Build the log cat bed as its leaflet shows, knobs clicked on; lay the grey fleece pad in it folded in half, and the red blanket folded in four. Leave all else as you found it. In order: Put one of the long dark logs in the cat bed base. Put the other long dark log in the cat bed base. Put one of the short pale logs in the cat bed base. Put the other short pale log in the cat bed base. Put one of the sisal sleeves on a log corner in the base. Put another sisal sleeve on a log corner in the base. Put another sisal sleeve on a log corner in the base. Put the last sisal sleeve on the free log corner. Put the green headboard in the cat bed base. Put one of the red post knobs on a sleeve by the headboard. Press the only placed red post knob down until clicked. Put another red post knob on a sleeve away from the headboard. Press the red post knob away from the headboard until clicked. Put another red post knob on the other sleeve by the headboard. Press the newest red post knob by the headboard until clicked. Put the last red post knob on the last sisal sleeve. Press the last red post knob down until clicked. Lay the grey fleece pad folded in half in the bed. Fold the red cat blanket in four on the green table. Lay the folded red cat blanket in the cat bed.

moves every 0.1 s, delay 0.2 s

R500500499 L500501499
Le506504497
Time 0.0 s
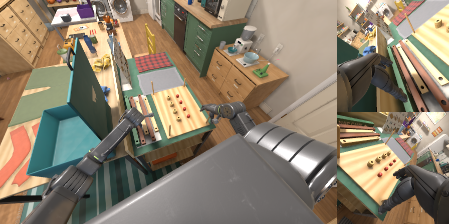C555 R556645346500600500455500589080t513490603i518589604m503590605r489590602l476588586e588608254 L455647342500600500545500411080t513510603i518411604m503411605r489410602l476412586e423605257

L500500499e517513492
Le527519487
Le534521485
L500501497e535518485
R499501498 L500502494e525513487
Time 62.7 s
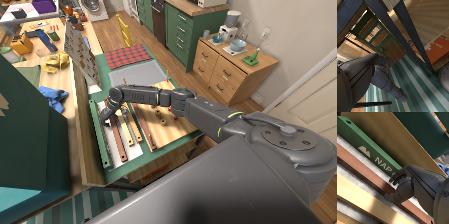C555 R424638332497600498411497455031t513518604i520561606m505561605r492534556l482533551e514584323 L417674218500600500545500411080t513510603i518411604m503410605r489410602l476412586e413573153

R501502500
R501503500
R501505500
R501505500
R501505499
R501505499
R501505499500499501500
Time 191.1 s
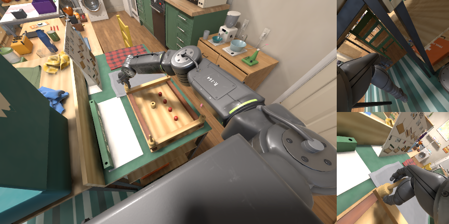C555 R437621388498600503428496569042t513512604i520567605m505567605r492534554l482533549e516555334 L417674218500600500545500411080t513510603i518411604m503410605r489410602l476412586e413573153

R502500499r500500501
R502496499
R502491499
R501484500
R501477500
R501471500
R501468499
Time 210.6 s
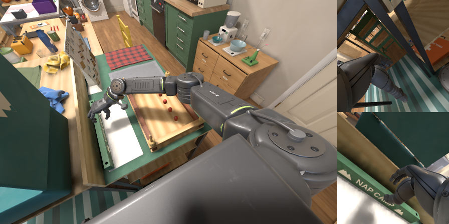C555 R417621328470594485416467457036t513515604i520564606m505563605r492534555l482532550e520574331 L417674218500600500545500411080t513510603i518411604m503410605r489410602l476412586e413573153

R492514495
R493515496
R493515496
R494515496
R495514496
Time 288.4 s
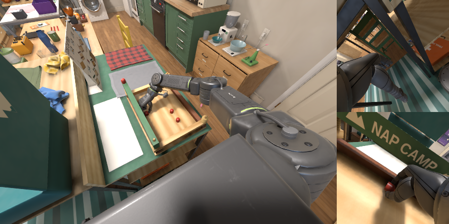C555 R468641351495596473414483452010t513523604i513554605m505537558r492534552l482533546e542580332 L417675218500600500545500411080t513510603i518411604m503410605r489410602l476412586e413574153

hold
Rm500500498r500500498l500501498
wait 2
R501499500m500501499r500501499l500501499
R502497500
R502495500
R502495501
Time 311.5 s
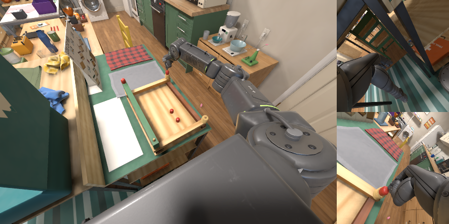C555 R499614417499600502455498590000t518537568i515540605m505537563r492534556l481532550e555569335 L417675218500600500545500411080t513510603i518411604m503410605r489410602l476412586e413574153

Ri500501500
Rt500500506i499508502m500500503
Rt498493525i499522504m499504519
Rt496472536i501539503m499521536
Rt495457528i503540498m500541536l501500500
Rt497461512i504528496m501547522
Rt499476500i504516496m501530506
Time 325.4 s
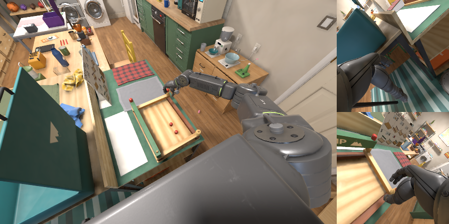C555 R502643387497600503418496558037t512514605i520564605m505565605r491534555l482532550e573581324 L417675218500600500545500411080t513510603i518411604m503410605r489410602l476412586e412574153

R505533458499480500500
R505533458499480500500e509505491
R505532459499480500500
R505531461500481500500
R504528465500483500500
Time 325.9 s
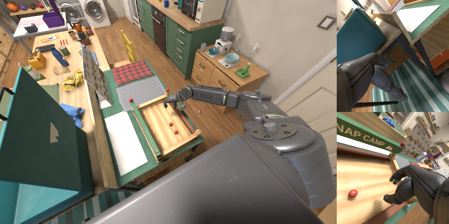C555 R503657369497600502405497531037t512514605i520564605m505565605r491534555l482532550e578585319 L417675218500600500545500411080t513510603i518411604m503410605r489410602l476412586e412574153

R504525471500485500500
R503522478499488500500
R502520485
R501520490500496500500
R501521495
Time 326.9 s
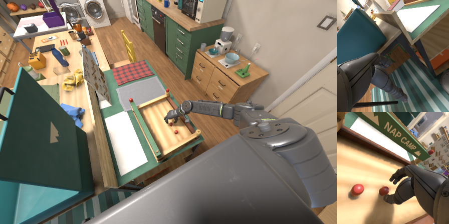C555 R505676354497600501400497506037t512514605i520564605m505565605r491534555l482532550e576594314 L417675218500600500545500411080t513510603i518411604m503410605r489410602l476412586e412574153

hold
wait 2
R500503500
R500505500
R500506500
R501506500
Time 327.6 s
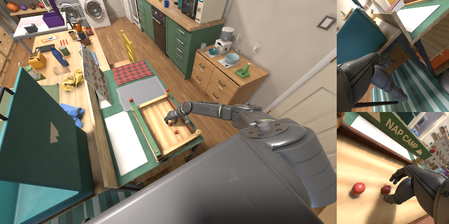C555 R505678354497600501400497506037t512514605i520564605m505565605r491534555l482532550e575596313 L417675218500600500545500411080t513510603i518411604m503410605r489410602l476412586e412574153

R501506500499500500500
R501507500
R500507500
R501507500
R501507500
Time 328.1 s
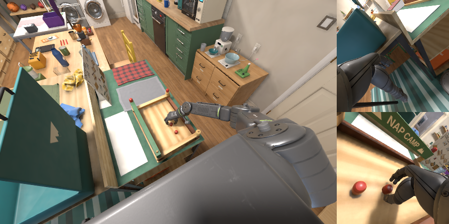C555 R505680354497600500400497506037t512514605i520564605m505565605r491534555l482532550e573597313 L417675218500600500545500411080t513510603i518411604m503410605r489410602l476412586e412574153

R501506500
hold
R500503500
hold
hold
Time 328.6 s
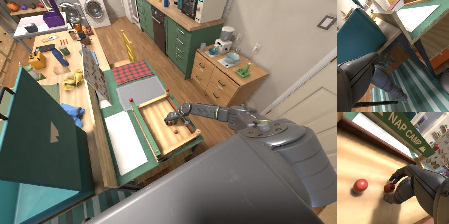C555 R505682354497600500400497506037t512514605i520564605m505565605r491534555l482532550e572598312 L417675218500600500545500411080t513510603i518411604m503410605r489410602l476412586e412574153

hold
Rt500503500i500497500m500497500
Rt500505500i500495500m500495500
Rt500505500m500495500
Rt500505500i500495500m500495500
Rt500505500i500495500m500495500
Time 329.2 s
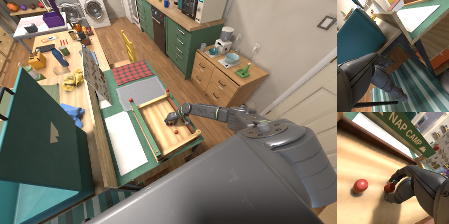C555 R505682354497600500400497506030t513517605i520560605m505561605r491534555l482532550e571598312 L417675218500600500545500411080t513510603i518411604m503410605r489410602l476412586e412574153

Rt500505500i500495500m500495500
Rt500505500i500495500m500495500
Rt500505500i500495500m500495500
Rt500499500i499500500m500495500
Rt501505498i499498499m500499499
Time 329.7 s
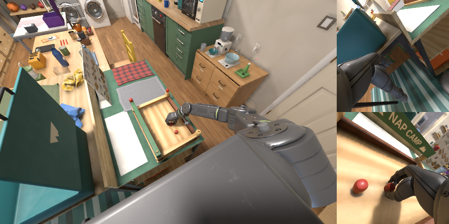C555 R505682354497600500400497506018t512523605i520554606m505554605r491534555l482532550e571598312 L417675218500600500545500411080t513510603i518411604m503410605r489410602l476412586e412574153

Rt501511497i499496498m500497498r500500499l500501499
Rt501515496i499494498m500497498r500500498l501500498
Rt501513497m500495498
Ri499493499r500500498l501500498
Ri499493498r500500498l501500498
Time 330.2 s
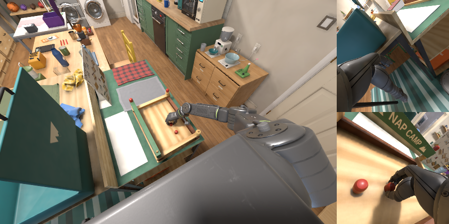C555 R505682354497600500400497506016t512525604i520554605m506553605r491534554l482533548e571598312 L417675218500600500545500411080t513510603i518411604m503410605r489410602l476412586e412574153

Rm499495498r500500498
Rr500500498l500500498
hold
Rr500500498l500500498
Rt501513496m500495498r500500498l500501498
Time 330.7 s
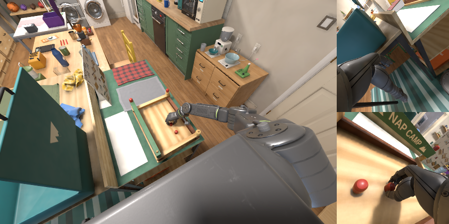C555 R505682354497600500400497506016t512525605i520554605m505553605r492534551l483533546e571598312 L417675218500600500545500411080t513510603i518411604m503410605r489410602l476412586e412574153

Ri499492498r500501498
Rr500501498
Rl500501499
hold
hold
R501497500
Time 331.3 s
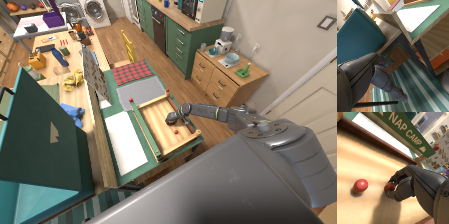C555 R505682354497600500400497506016t512525604i520554605m505553605r492535548l482534543e571598312 L417675218500600500545500411080t513510603i518411604m503410605r489410602l476412586e412574153

R501493500r500501499l500501500
R501487500
R501481500
R500473500e518479508
R501465500e521475509
R501457500e523471509
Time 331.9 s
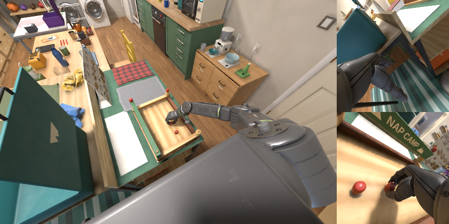C555 R505678354497600500400497506016t512525604i520554605m505553605r492536547l482535543e574596313 L417675218500600500545500411080t513510603i518411604m503410605r489410602l476412586e412574153

R501451499e524470508
R500445496e524468506
R498443492e524468504
R494446481e522470502
R490454468
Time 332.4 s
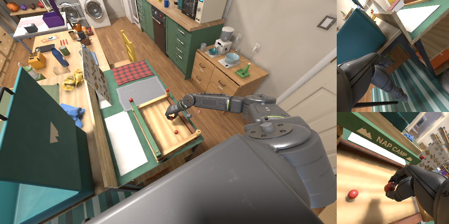C555 R505660354497600500400497506016t512525604i520554605m505553605r492536547l482535543e583585316 L417675218500600500545500411080t513510603i518411604m503410605r489410602l476412586e412574153

R486468455
R483481446
R481492441
R480497440
R480500440
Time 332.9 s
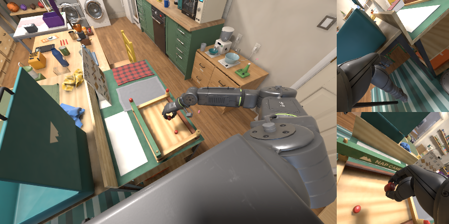C555 R500642341497600500400497506016t512525604i520554605m505553605r492536547l482535543e590576315 L417675218500600500545500411080t513510603i518411604m503410605r489410602l476412586e412574153

R480501441
R481501444
R483500448
R485500455
R488501461
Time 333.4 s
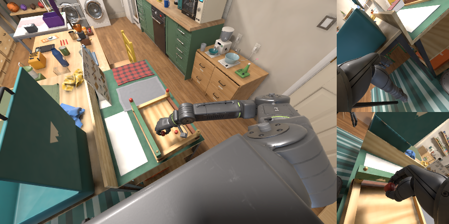C555 R492641316497600500400497506016t512525604i520554605m505553605r492536547l482535543e589584312 L417675218500600500545500411080t513510603i518411604m503410605r489410602l476412586e412574153

R490502469
R493503476
R495505484
R497508490
R499510496
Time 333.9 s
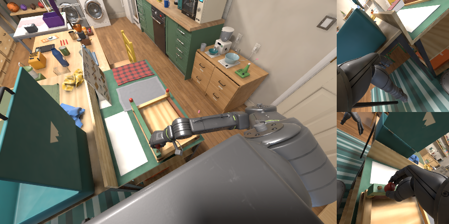C555 R486641300497600500400497506016t512525604i520554605m505553605r492536547l482535543e585593309 L417675218500600500545500411080t513510603i518411604m503410605r489410602l476412586e412574153

R500510499
R501507500
hold
hold
hold
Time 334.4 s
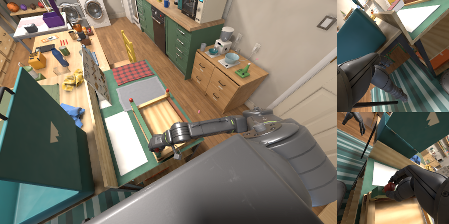C555 R485644298497600500400497506016t512525604i520554605m505553605r492536547l482535543e584595307 L417675218500600500545500411080t513510603i518411604m503410605r489410602l476412586e412574153

hold
R500502500
R500503500
R500504499
hold
R501503499
R501503500
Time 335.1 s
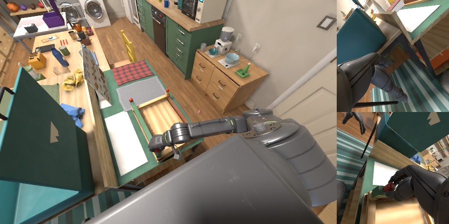C555 R485645298497600500400497506016t512525604i520554605m505553605r492536547l482535543e583595307 L417675218500600500545500411080t513510603i518411604m503410605r489410602l476412586e412574153

R501504500
hold
R500503500
R500503500
R500504500
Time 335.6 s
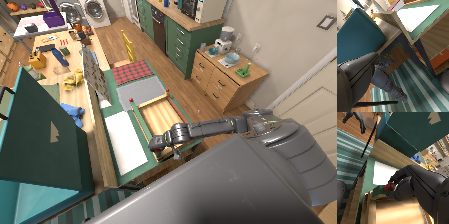C555 R485646298497600500400497506016t512525604i520554605m505553605r492536547l482535543e584595306 L417675218500600500545500411080t513510603i518411604m503410605r489410602l476412586e412574153

hold
R501503500
R501503500
R501504500
hold
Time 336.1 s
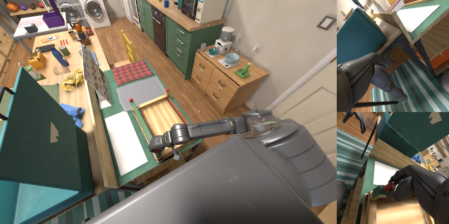C555 R485646298497600500400497506016t512525604i520554605m505553605r492536547l482535543e583596306 L417675218500600500545500411080t513510603i518411604m503410605r489410602l476412586e412574153

R501503500
R501503500
R501504500
hold
R501503499
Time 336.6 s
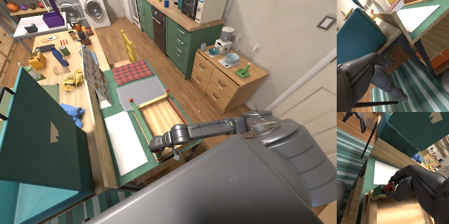C555 R485647298497600500400497506016t512525604i520554605m505553605r492536547l482535543e583596306 L417675218500600500545500411080t513510603i518411604m503410605r489410602l476412586e412574153

R501503499
R501504500
hold
hold
hold
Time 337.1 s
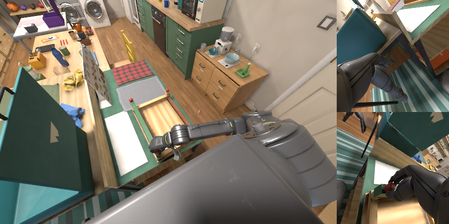C555 R485648298497600500400497506016t512525604i520554605m505553605r492536547l482535543e583596306 L417675218500600500545500411080t513510603i518411604m503410605r489410602l476412586e412574153

Rt500506499i500496499m500497499
Rt500499500i500499500m500499500
Ri500501500m500501500
Rt500499500i500502500m500502500
Rt500498500i500502500m500502500
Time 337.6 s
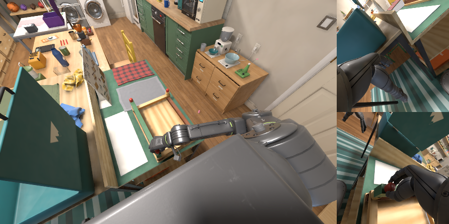C555 R485649298497600500400497506018t511524605i520555606m505553605r492536547l482535543e583596306 L417675218500600500545500411080t513510603i518411604m503410605r489410602l476412586e412574153

Rt500497500i500503500m500503500
Rt501492500i500508500m500508500r500500502l500499503
Rm500508500r500499503
Rr500498506l501498505
Rl500499503
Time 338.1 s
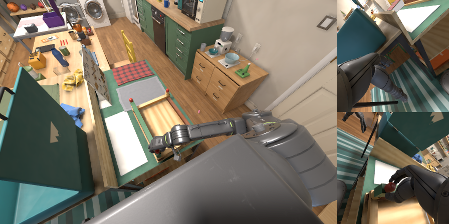C555 R485649298497600500400497506030t512518605i520561606m505560605r492536548l482535544e583596306 L417675218500600500545500411080t513510603i518411604m503410605r489410602l476412586e412574153

Rt500499500r500500503l500500502
Rr500500502l500500501
Rl500500501
Rr500500502l500500501
Rl500500501
Rl501499502
R500500499
R500496499
R501492500
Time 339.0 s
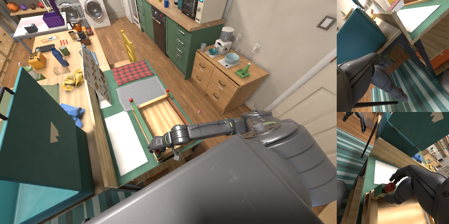C555 R485649298497600500400497506036t512515605i520564606m505564605r492534555l482533549e583596306 L417675218500600500545500411080t513510603i518411604m503410605r489410602l476412586e412574153

R501488500
R501487500500500501500
R501487500
R501490500499500503500
R501493501499500505500
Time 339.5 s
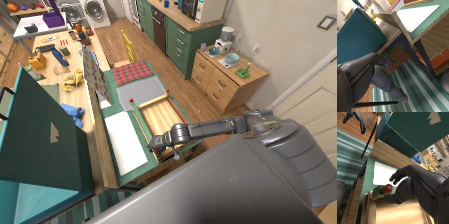C555 R485645298497600500400497506036t512515605i520564606m505564605r492534555l482532550e584595307 L417675218500600500545500411080t513510603i518411604m503410605r489410602l476412586e412574153

R501496501498500509500
R502497501497500512500
R503497501497500514500
R503497501497500514500
R503497501497500513500
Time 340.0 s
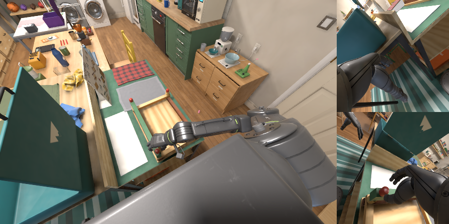C555 R485641298487599498401488506036t512515605i520564606m505564605r492534555l482532550e587592306 L417675218500600500545500411080t513510603i518411604m503410605r489410602l476412586e412574153

R502498500497500512500
R502499501498500509500
R501500500498500507500
hold
hold
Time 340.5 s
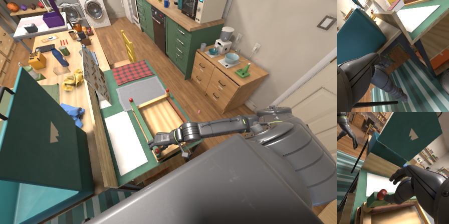C555 R485639298469595494405470507036t512515605i520564606m505564605r492534555l482532550e593588304 L417675218500600500545500411080t513510603i518411604m503410605r489410602l476412586e412574153

hold
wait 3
R500501501
hold
hold
hold
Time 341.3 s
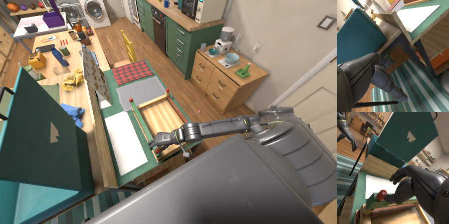C555 R485639298466594493406467507036t512515605i520564606m505564605r492534555l482532550e594588304 L417675218500600500545500411080t513510603i518411604m503410605r489410602l476412586e412574153

Rt501500500
Rt513505500i500508500m500504501r500499501
Rt535523494i501527496m500514502r500498512l500499503
Rt543541481i502544485m500543496r497520539l497506523
Rt530554467i502542479m499556483r494563540l489535537
Rt504552462i501526484r494588511l480563521
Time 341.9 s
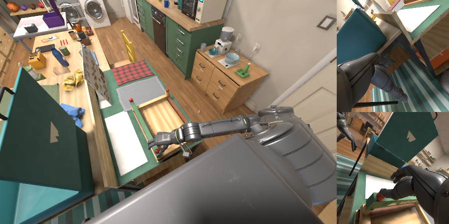C555 R485639298466594493406467507039t537527603i521582604m505574607r492532563l483532553e594588304 L417675218500600500545500411080t513510603i518411604m503410605r489410602l476412586e412574153

Rt489535474i500510492l486563498
Rt491515489i500506495m499508492r500523488l496537486
Rt496501500i497495505m499498501r500503497
Rt497488509i492470519m499464516r501479512l501496503
Rt489476511i492441523m500424505r503443509l506466513
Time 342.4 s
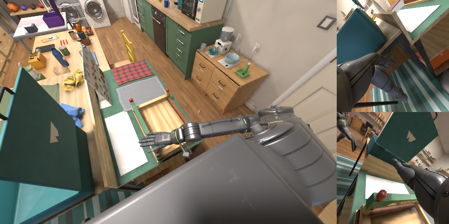C555 R485639298466594493406467507024t551585563i522618584m504626588r486616588l465599576e594588304 L417675218500600500545500411080t513510603i518411604m503410605r489410602l476412586e412574153

Rt479466506i496433512m502421473r505422481l513439497
Rt474465496i499455502m502450458r505441459l514442472
Rt481474496r503475460l504467466
Rt489487497l504493476
Rt495495498i500498499r500500493
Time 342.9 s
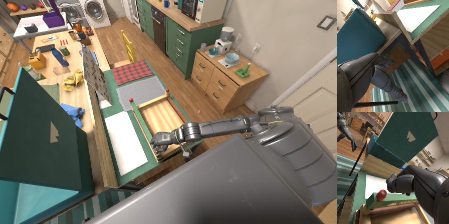C555 R485639298466594493406467507000t527547571i514547606m505538569r491534568l477534566e594588304 L417675218500600500545500411080t513510603i518411604m503410605r489410602l476412586e412574153

R500502500i500497499m500500499
R500505499t498498498i501496499l501500499
R500508499i501496499
R500510499i500498499
R501509500
